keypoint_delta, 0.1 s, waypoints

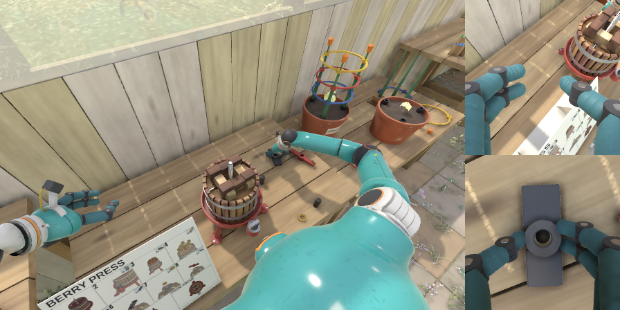R 215 883 763, -9 93 36, 98 1 22, 32, tips 0 -25 144, 12 23 146, -12 26 146. L -315 463 259, 22 64 73, 96 1 -29, 37, tips 0 28 145, 12 -26 146, -12 -26 146. Base. Camera 905, -1 75 66, 100 1 0

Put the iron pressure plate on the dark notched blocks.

R500480499515499505484499497t500524491i500484495m500478493 L500500500t500500500i500500500m500500500 B500500500
